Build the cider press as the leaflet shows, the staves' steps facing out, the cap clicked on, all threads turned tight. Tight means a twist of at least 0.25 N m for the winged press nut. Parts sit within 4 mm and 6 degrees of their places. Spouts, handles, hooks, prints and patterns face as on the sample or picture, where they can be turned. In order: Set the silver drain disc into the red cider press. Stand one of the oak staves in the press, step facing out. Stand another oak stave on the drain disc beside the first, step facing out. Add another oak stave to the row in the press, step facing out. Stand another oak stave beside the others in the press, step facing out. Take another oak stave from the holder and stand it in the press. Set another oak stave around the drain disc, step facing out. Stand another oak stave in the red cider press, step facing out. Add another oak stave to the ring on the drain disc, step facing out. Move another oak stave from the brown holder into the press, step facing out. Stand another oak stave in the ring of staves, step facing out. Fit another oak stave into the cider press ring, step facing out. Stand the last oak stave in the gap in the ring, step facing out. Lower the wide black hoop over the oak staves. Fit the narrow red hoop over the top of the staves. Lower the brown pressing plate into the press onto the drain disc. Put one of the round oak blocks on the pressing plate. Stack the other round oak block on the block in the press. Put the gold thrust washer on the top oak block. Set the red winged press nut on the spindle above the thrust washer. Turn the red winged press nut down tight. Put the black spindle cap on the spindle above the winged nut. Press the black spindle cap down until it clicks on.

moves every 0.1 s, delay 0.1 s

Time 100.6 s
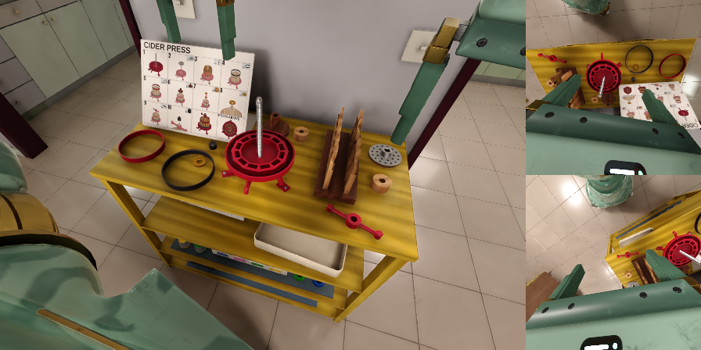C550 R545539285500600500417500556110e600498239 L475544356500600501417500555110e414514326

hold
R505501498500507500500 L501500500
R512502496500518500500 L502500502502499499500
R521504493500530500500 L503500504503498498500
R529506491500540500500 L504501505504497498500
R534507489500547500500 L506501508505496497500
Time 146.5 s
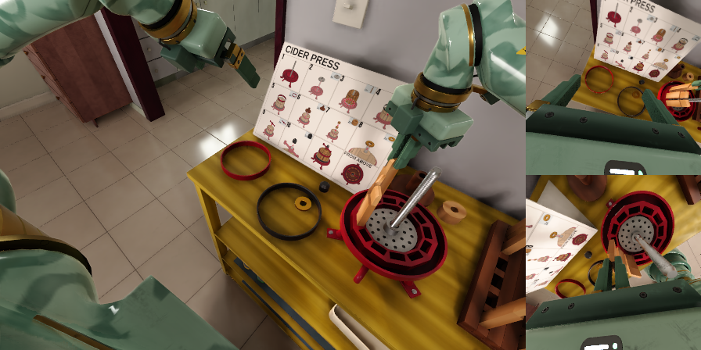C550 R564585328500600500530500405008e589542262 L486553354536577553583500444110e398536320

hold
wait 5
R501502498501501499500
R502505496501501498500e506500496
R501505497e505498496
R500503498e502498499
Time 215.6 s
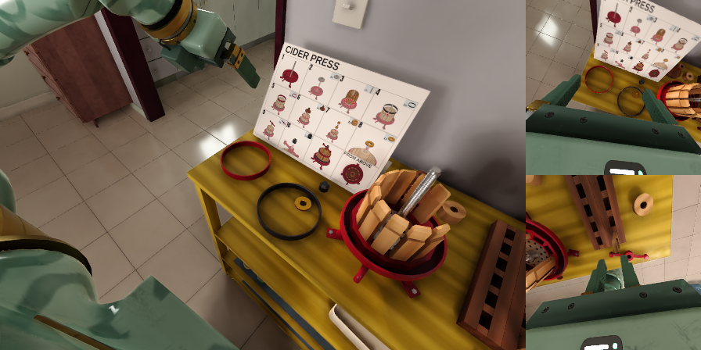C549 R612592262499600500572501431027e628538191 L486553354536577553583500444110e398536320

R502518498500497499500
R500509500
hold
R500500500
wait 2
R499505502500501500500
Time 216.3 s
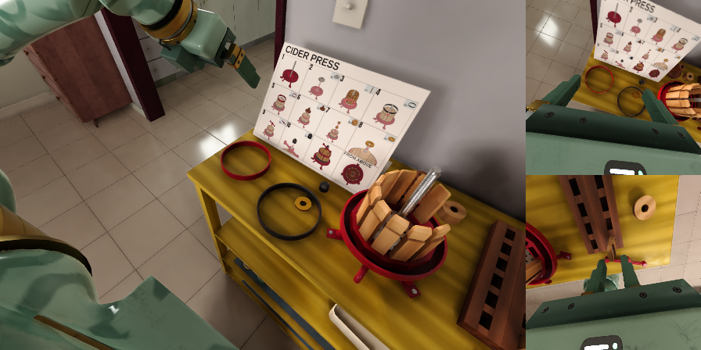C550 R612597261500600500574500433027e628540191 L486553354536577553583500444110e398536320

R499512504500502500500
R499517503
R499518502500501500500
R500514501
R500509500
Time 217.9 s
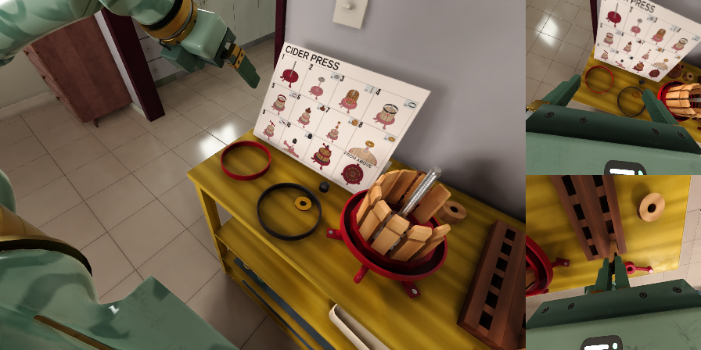C550 R612606263500600500573500431008e628544193 L486553354536577553583500444110e398536320

R499466500
R494461508
R485463520
R476469531
R472474536500499500500
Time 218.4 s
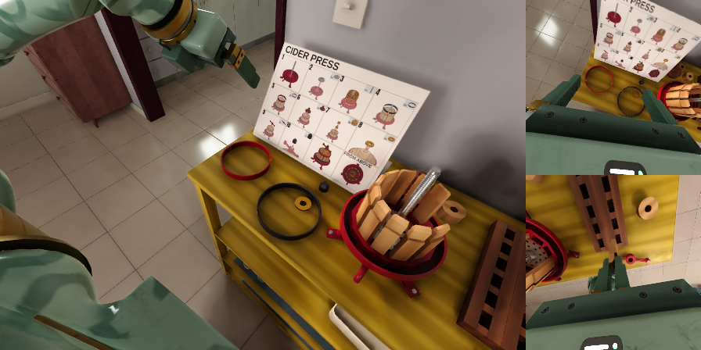C549 R609589267500600500573500431008e628537197 L486553354536577553583500444110e398536320

R471478538
R471480539
R469484539
R468490539
R469502535500499500500
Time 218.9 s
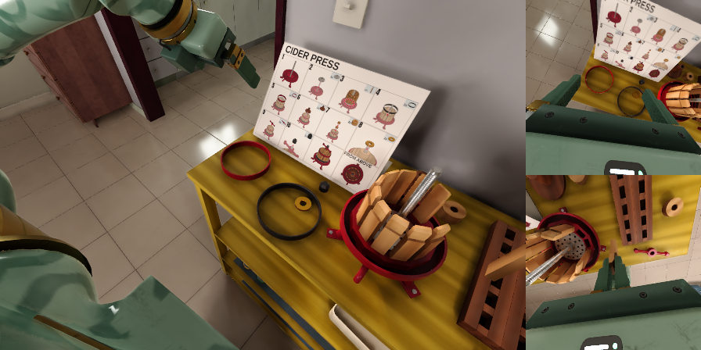C550 R594578287500600500573500432008e623531222 L486553354536577553583500444110e398536320

R473515528
R481521518
R491518509
R497512503
R499506500
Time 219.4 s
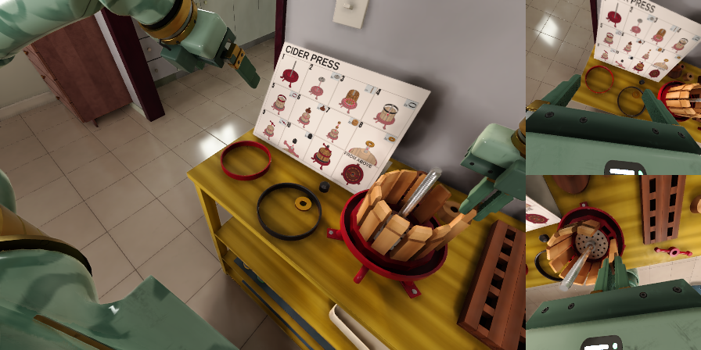C550 R582584301500600499574499432008e615534237 L486553354536577553583500444110e398536320

R500503499
hold
hold
hold
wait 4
R499501502
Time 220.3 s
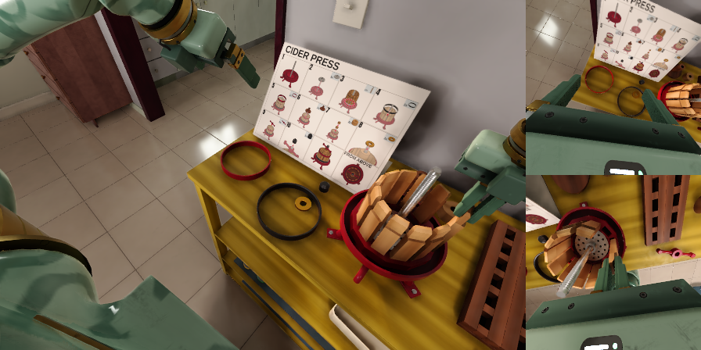C550 R582586301500600500574500432008e615536237 L486553354536577553583500444110e398536320

R498503504500500499500
R498504503
R498504501
R499505499
R499507498
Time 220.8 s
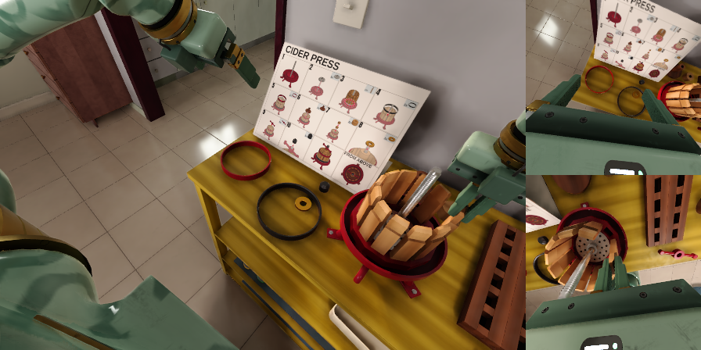C550 R581588302501600500574499432008e614536238 L486553354536577553583500444110e398536320

R500509499
R500510500
R500509500
R500507500
R500504500
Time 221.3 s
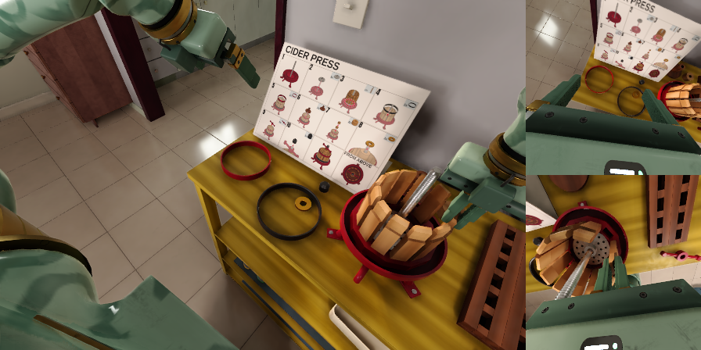C550 R581593302501600499574499432008e614539238 L486553354536577553583500444110e398536320

hold
hold
R500500500500500500519
hold
R500500499
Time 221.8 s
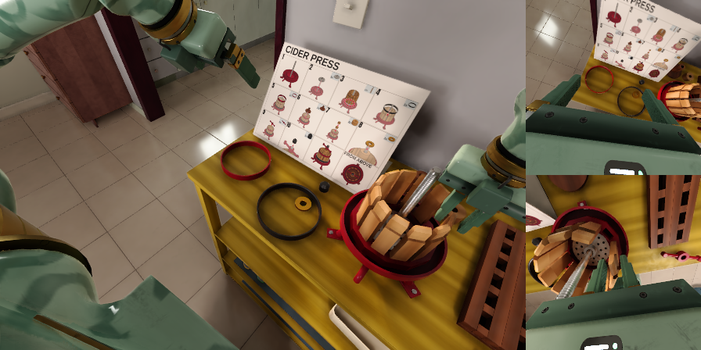C550 R581593302501600499574499432027e614540238 L486553354536577553583500444110e398536320

hold
hold
hold
R500499500
hold
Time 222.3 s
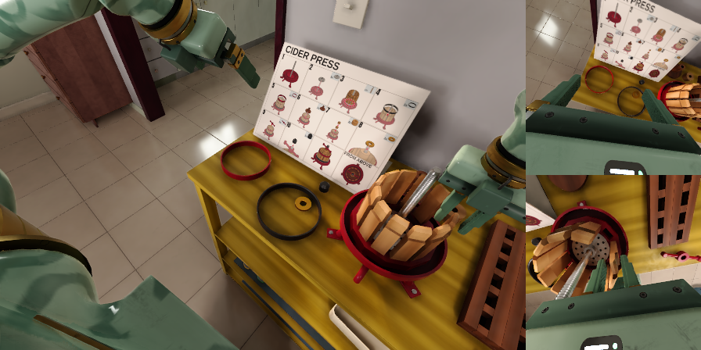C550 R581593302501600499574499432027e614540238 L486553354536577553583500444110e398536320

hold
hold
R500492499
R501483498500503500500
R506476494500514500500
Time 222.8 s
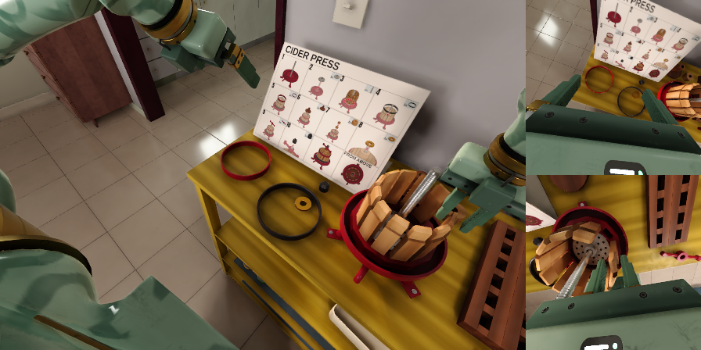C550 R581591302501600499573499432027e614539238 L486553354536577553583500444110e398536320

R512473489501525499500
R518477488501533499500
R522483490501537500500
R525491494501539500500
R528498497501539500500
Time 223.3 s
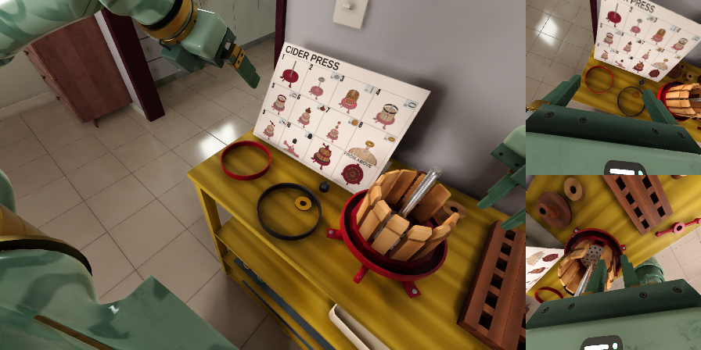C550 R590580297501600501528501404027e618535232 L486553354536577553583500444110e398536320

R530502500501539500500
R531505501501539500500
R532507503501539500500
R533508504502539500500
R533509504502539500500
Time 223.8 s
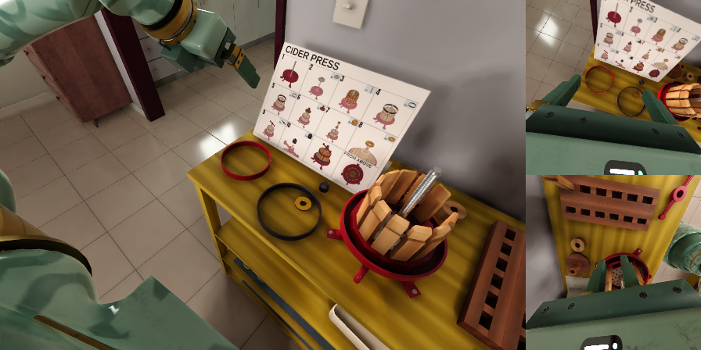C550 R608583298502600503450503413027e621539226 L486553354536577553583500444110e398536320

R533509504502539500500
R533509504502539500500
R533508505502539500500
R533508505502538501500
R533509504502538501500
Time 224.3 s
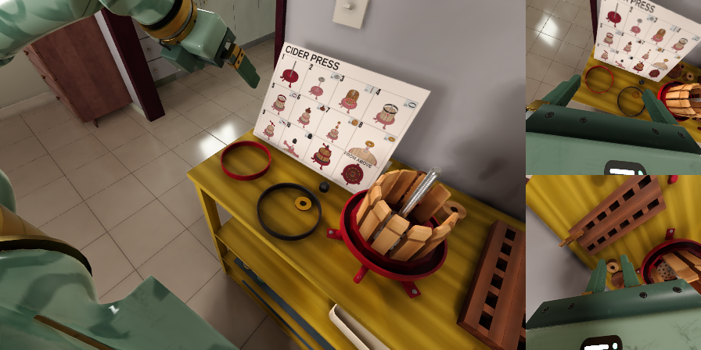C550 R624587300504600504408505462027e621543226 L486553354536577553583500444110e398536320

R533509504503539501500
R533509505503539501500
R533509505503539501500
R533508505503538501500
R530508504502536501500
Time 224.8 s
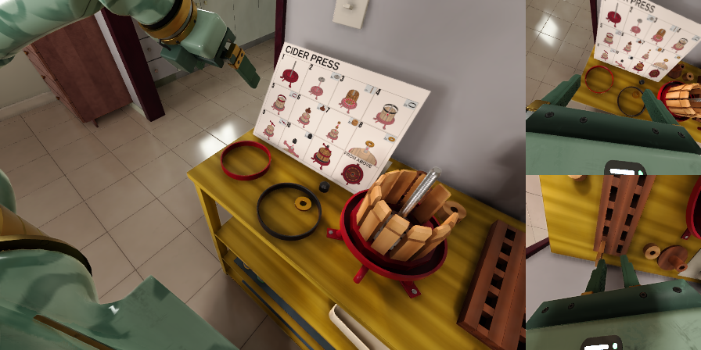C550 R644593302504600506408502540027e618548231 L486553354536577553583500444110e398536320

R526508503502531501500
R518508503502521500500
R510508502501512499500
R504506501
hold
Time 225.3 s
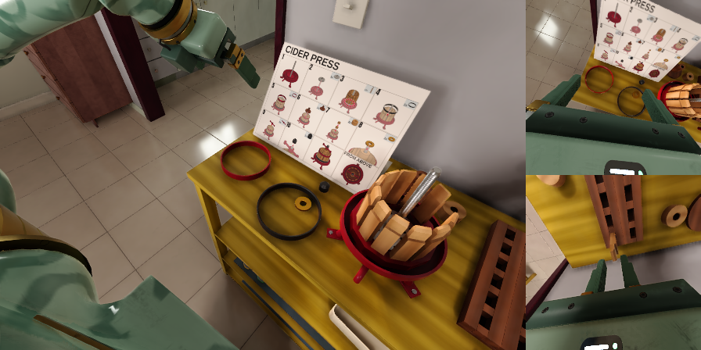C550 R652597303506600506427500569027e615549236 L486553354536577553583500444110e398536320

R500500500501500500500
hold
hold
hold
R499505499500499500500
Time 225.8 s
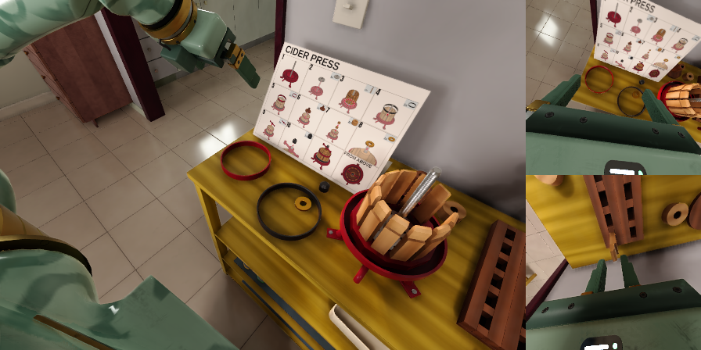C550 R652598303506600507428500569027e615549236 L486553354536577553583500444110e398536320

R498511499500498500500
R498516500
R499517501500499500500
R500513501
R500508500
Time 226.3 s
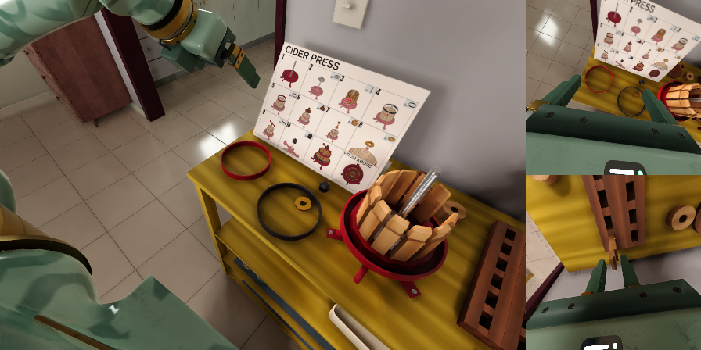C550 R652605303506600506426500567027e615552236 L486553354536577553583500444110e398536320

R500503500
R500501500
hold
hold
R500499499500500500474
hold
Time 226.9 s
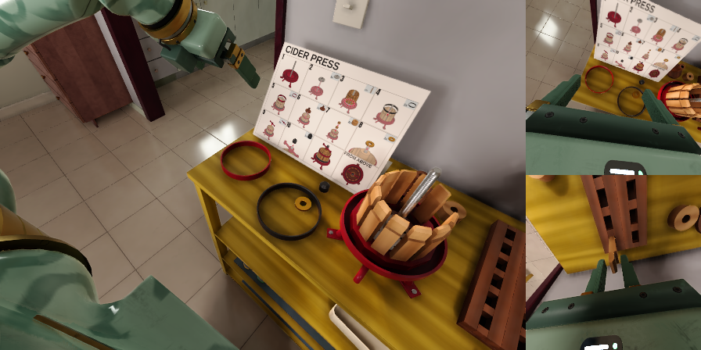C550 R652606304506600506426500567027e614553236 L486553354536577553583500444110e398536320

hold
hold
R499498500
R499492499
R499484498500498500500
R499475498499488499500
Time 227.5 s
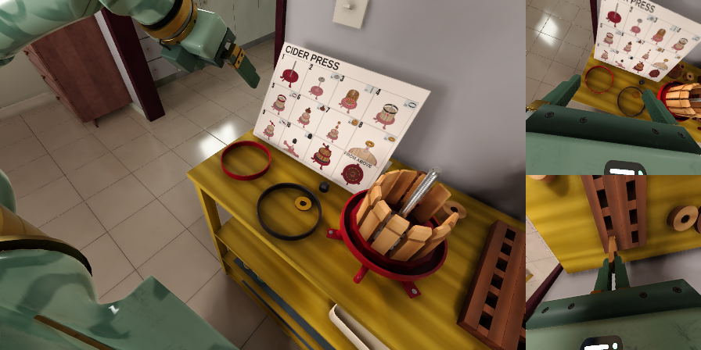C550 R652605304506600506426500567008e614553236 L486553354536577553583500444110e398536320

R498469498498476499500
R494471499497468499500
R489477500497464499500
R484482501497462499500
R479485500497462499500
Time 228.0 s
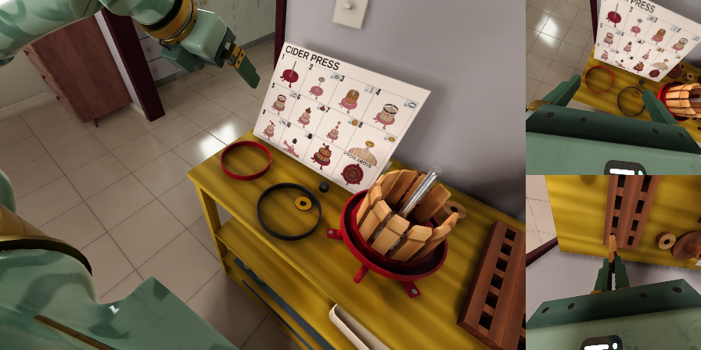C550 R649592303505600505404503529008e616545235 L486553354536577553583500444110e398536320

R475488500497462500500
R474489500497462500500
R473490501497461500500
R472490501498461500500
R471491501498462500500
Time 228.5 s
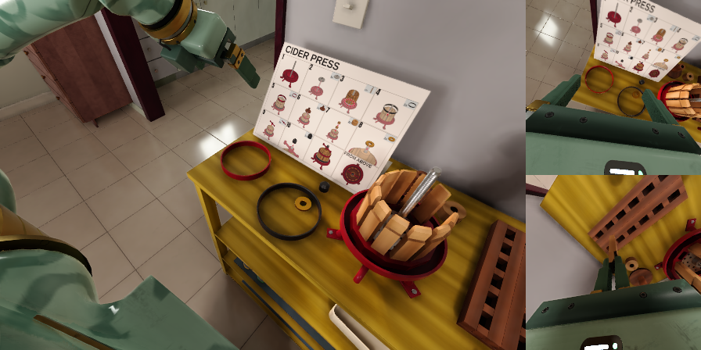C550 R635585304503600502412503452008e618539233 L486553354536577553583500444110e398536320

R472491500497462500500
R472491500497462501500
R472490501498462501500
R472490501499462502500
R472490501499462502500
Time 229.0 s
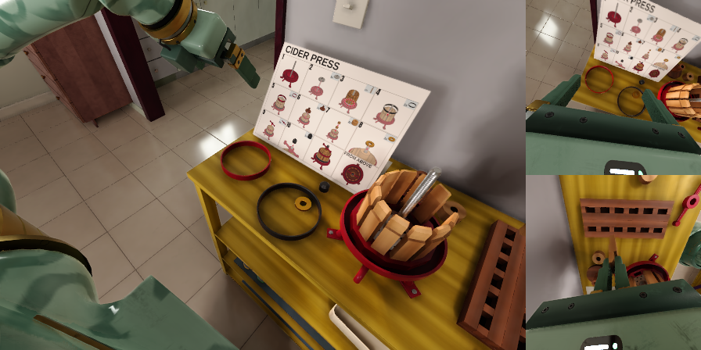C550 R622580305502600499459500409008e617535234 L486553354536577553583500444110e398536320

R471491501498461502500
R471491501498461502500
R472493501499462502500
R473495501499462502500
R474497501499462503500
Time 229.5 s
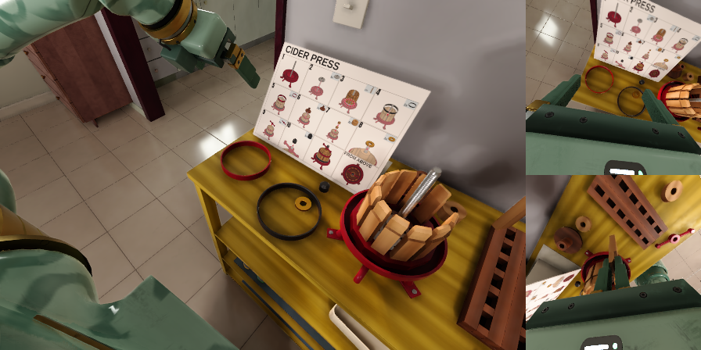C550 R607576306500600496529496404008e615529236 L486553354536577553583500444110e398536320

R475500502499462503500
R476506502499462503500
R478511502499463503500
R480514502499465503500
R483516502500470503500
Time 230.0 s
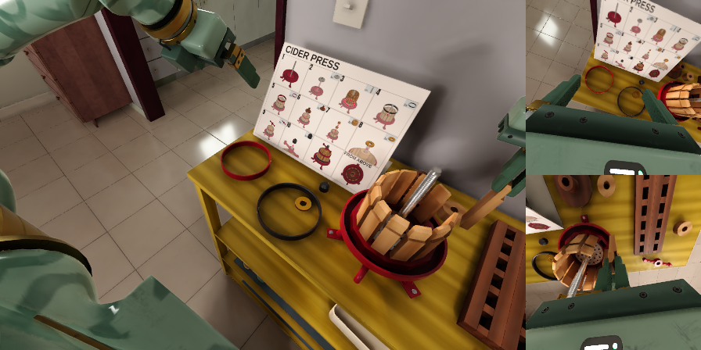C550 R593578307499600493585497447008e611527241 L486553354536577553583500444110e398536320

R489515502500479502500
R494512500500488501500
R498507500500495501500
R499503500
hold
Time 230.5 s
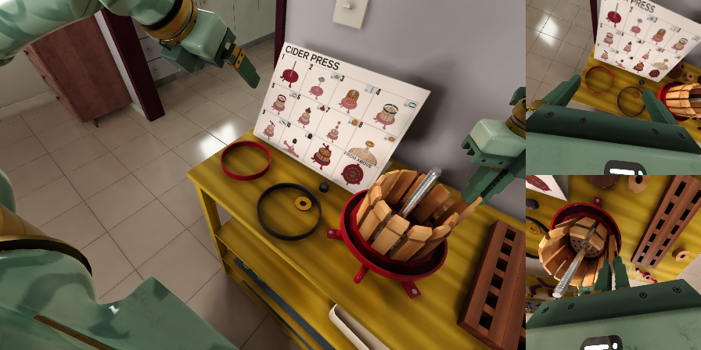C550 R588585308498600491598500479008e610530243 L486553354536577553583500444110e398536320

hold
R500500499
hold
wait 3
R493502501500500499500
R487504502500500498500
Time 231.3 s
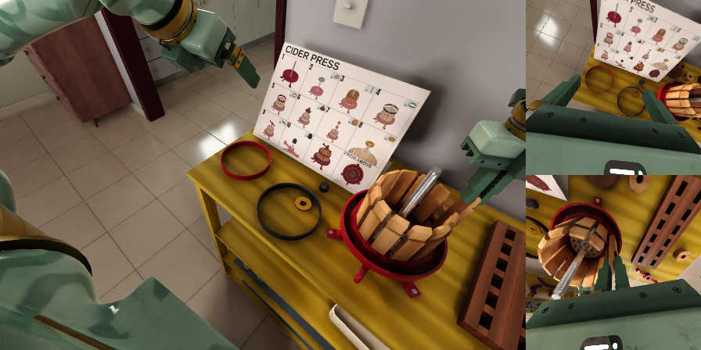C550 R588586308498600491598500478008e610531243 L486553354536577553583500444110e398536320

R490504502
R496503500
R500505498e501508501
R500507498
R500509499
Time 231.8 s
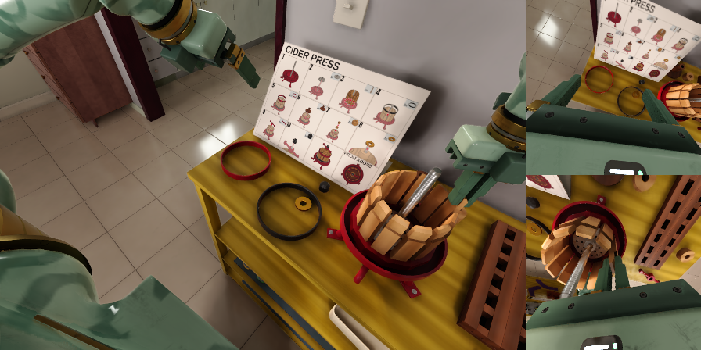C550 R585588308500600491598498478008e609532245 L486553354536577553583500444110e398536320

R500510500
R500509500
R500507500
R500504500
hold
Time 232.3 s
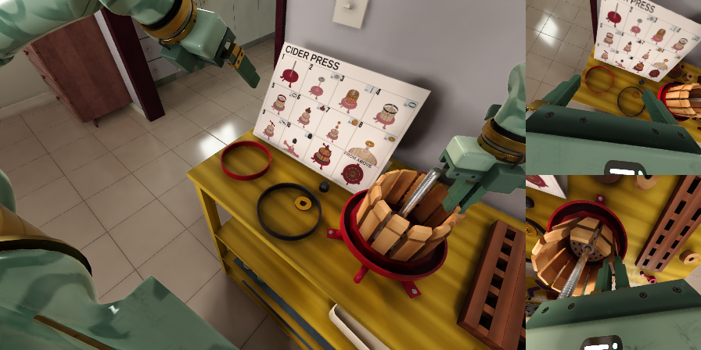C550 R585593308500600491598498478008e609536245 L486553354536577553583500444110e398536320

hold
R500500500500500500519
hold
hold
hold
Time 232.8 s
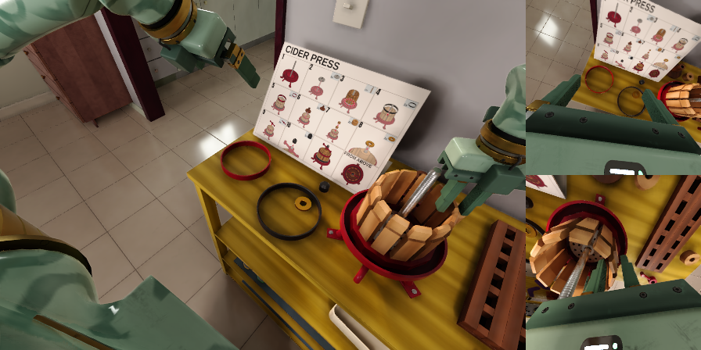C550 R585593308500600491598498478027e609536245 L486553354536577553583500444110e398536320

hold
hold
hold
hold
hold
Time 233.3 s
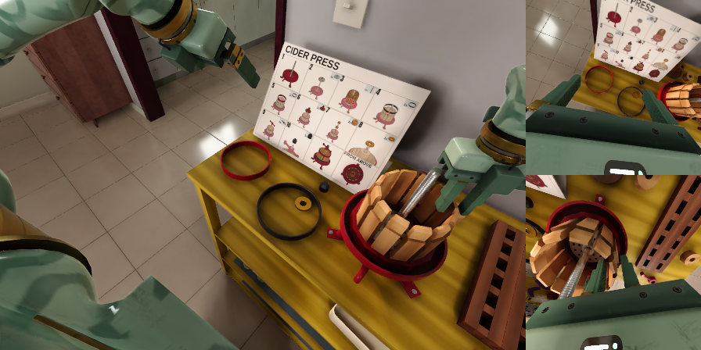C550 R585593308500600491598498478027e609536245 L486553354536577553583500444110e398536320

hold
R500491499 L503505499500506501470
R500482499 L507511500500512503500
R500469500502499500500 L511517500500519505500
R499458500503497500500 L514522500500524506500
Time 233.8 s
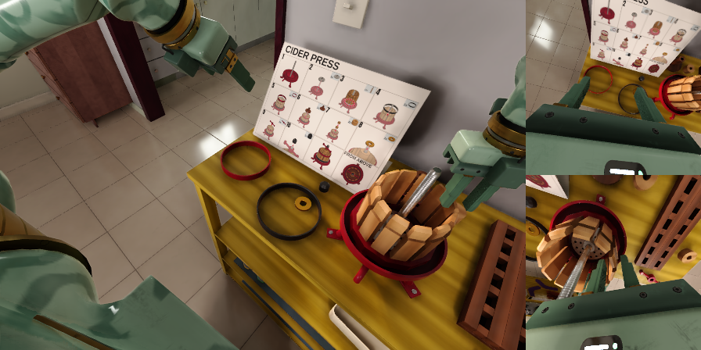C550 R585588308500600491598499478027e609534245 L488556354539578548576502435080e398537320

R493454494505496501500 L515525500500526507500
R483458487507495501500 L515526499501527507500
R471478479507494501500 L515525498501528507500
R460499474506494501500 L515525499500528507500
R453513482506495501500 L515526500500527507500
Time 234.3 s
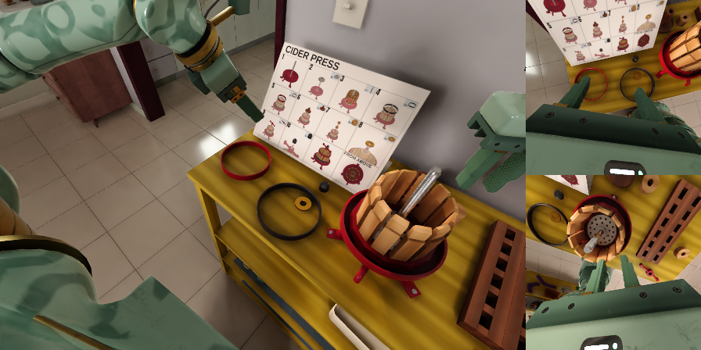C549 R573571301499600504599502488027e613525239 L497572354547585524529511405080e402541323

R448517493506495501500 L514526500500527507500
R446518504505495500500 L513526500500528507500
R447517511505496500500 L513526500501528507500
R448518515506496501500 L513526500501528507500
R450518517506495501500e470518529 L513526500500528507500
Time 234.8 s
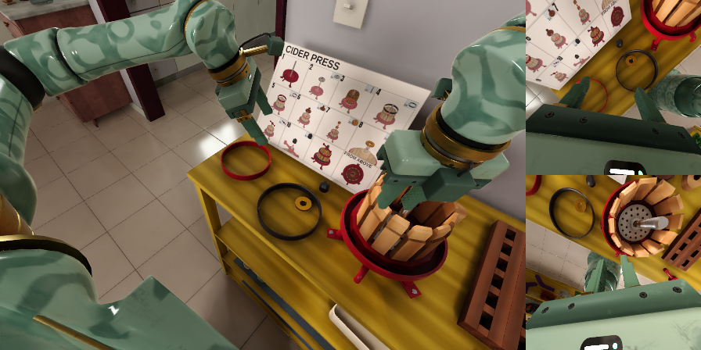C550 R548579303498599513600502496027e606531248 L504585354543590503482512402080e411544329

R451521517506495500500 L512526500500528507500
R452526517507495500500 L511526500501528507500
R459533515507495500500 L511525500501528506500e531500511
R467541513507495500500 L512525500500528506500
R480548509507495500500 L511526501500528506500
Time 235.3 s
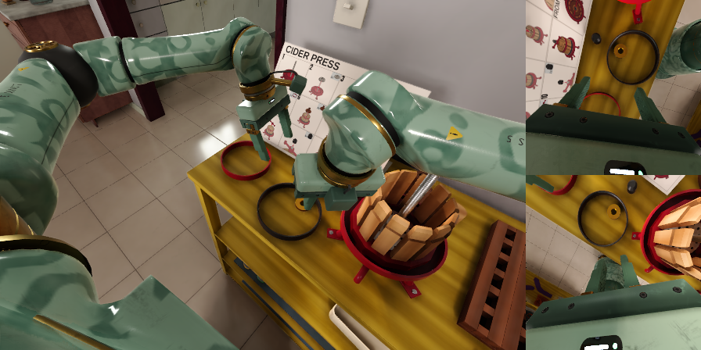C550 R524594311497597524600501506027e590540261 L510599355527595484434506425080e426546335

R491552504507495500500 L510527501500529505500
R498550502506496500500 L509527501499530504500
R500544500505497500500 L507528500498530502500
R501531500 L503528499496527500500
R500518500 L500527498495522498500
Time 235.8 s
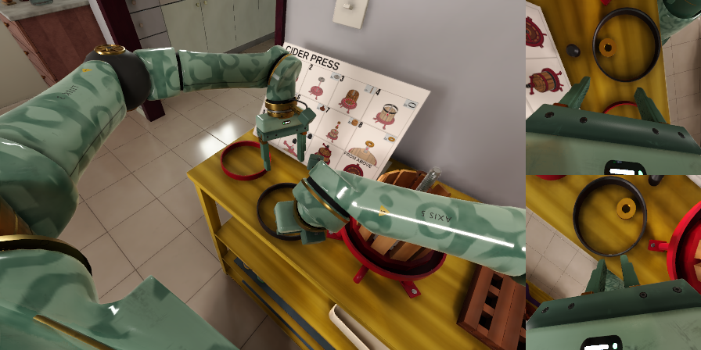C550 R520619313496594533599500513027e585557261 L515614355508595471405499470080e445548339

R500508500501500500500 L499521498496514498500
R500504499 L499514499499506499500
L499507499
L499503499
L500501500
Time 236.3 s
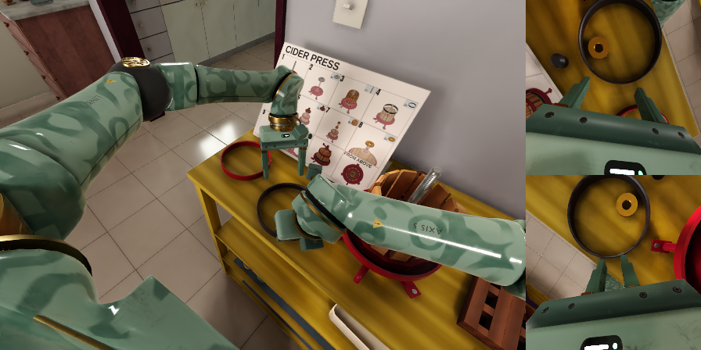C550 R520623314496594534599500513027e585560261 L514623355504594466401500487080e451553338

hold
hold
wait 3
L499498499
hold
hold
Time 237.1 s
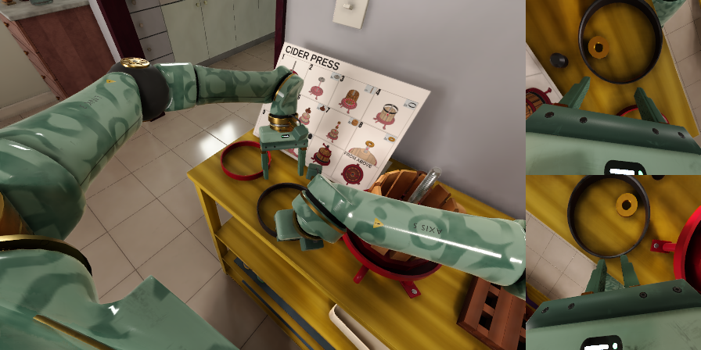C550 R520623314496594534599500513027e585560261 L514623355504594466401500486080e451553338

hold
R500500500500500500540
R500500500500500500540
R500500499500500500540
R500499499500500500518
hold
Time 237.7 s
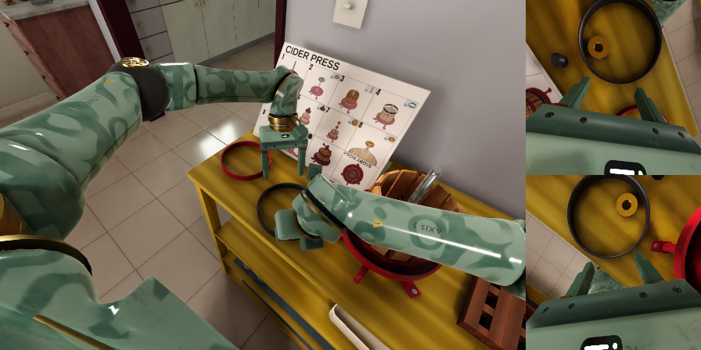C550 R520623314496594534599500513071e585560261 L514623355504594466401500487080e451553338

hold
R500504500 L500504499
R502511501 L500511498
R502519501 L500518498
R502525501e497509499 L500522498
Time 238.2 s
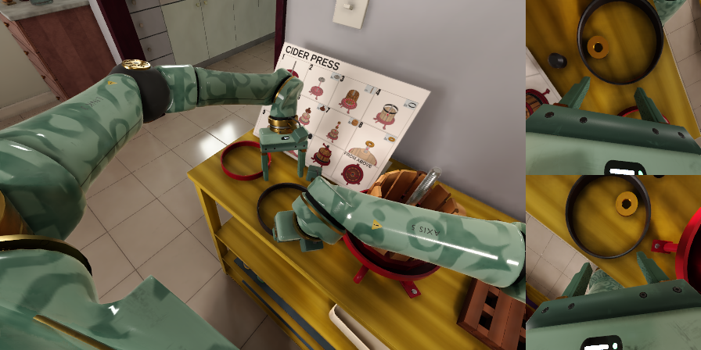C550 R520625314496594534599500514080e585562260 L515625354504594466401500487080e452554338

R500522502e496506500 L500519496
R500511505e496503501 L500510494
R499503506 L501501493
R500500506 L501499493
R500500507 L501500492
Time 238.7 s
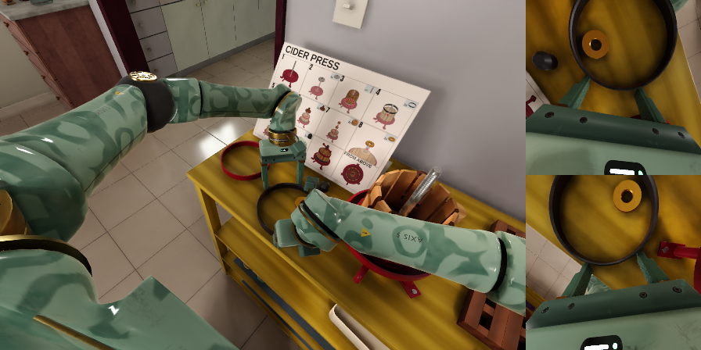C549 R521633315496594533599500514081e583565260 L514632353504594467401500486080e452558337

hold
hold
R500489506 L501489492
R500477506 L501477492
R500462506 L501464493
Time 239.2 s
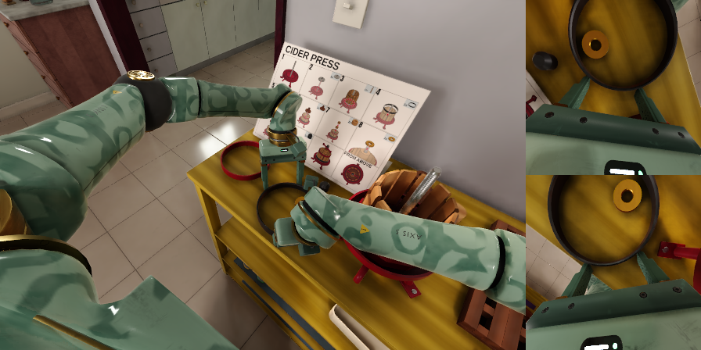C550 R521632315496595532599500514081e583564261 L514631353504595468401500486080e451557337

R501453506 L502456492
R503448505 L504451491
R506448503503499501500 L506450490497499499500
R513448501503497501500 L511450488497498499500
R519449499502496501500 L515450485497497499500
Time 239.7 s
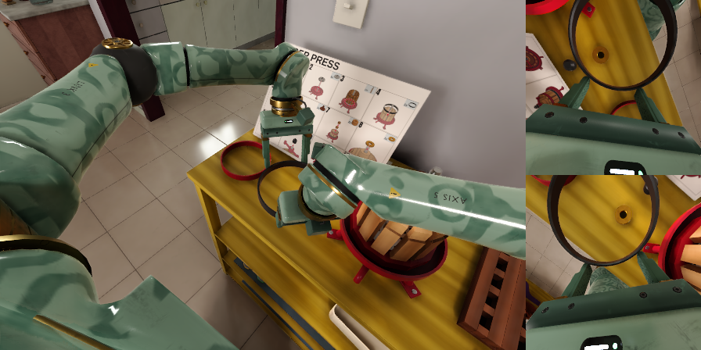C550 R522609315496595532599499514081e587549262 L516608352504595469401500485081e448545339

R525451497502495501500 L520452483497496500500
R529453495503494501500 L524455481497495500500
R532455494503494501500 L526457479497494499500
R533456494503494500500 L528457478497494499500
R534458493503493500500 L529459478497494499500
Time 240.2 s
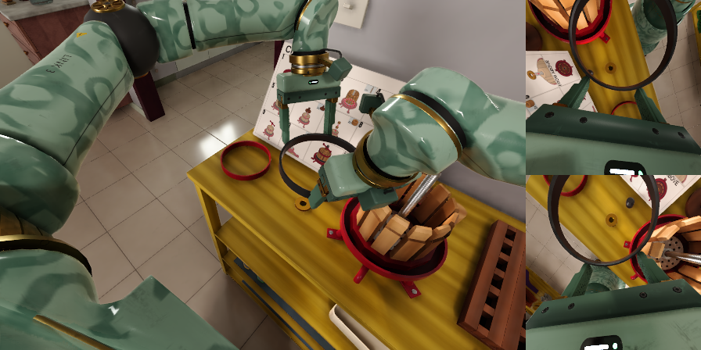C550 R535585310492595531597500524081e600534253 L525584347507595469403500476081e453534339

R536459493503493501500 L531461477497494499500
R539464491503493501500 L535466475498494499500
R542471489503494501500 L539471473498494499500
R546481488503494501500 L543481471497494498500
R547491487503494501500 L545492471497495498500
